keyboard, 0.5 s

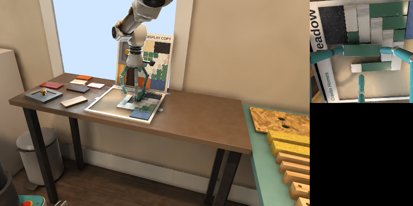R -79 433 912, -3 100 0, -76 -2 -65, 88, tips 0 -53 200, 45 28 200, -40 23 199. Base. Camera 477, 2 47 88, 100 -5 0

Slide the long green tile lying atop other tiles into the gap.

> a17 f4 w10 q3 x14
